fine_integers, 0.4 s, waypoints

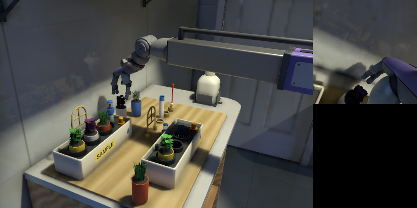R 949 133 136, 0 9 -100, 100 -6 0, 55, tips 15 12 122, 24 83 123, 6 82 123, -8 31 78, -18 32 70. Camera 230 766 519, 59 -70 -41, -75 -66 3
94895,13294,13617,-22453,-21093,-964,5506,1515,1249,12246,2406,8276,12321,576,8233,12318,-822,3119,7806,-1817,3214,7029

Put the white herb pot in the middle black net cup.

94940,13221,7803,-22452,-21096,-973,5507,1506,1222,12247,2402,8237,12319,572,8237,12315,-901,3085,7675,-1742,3227,6994
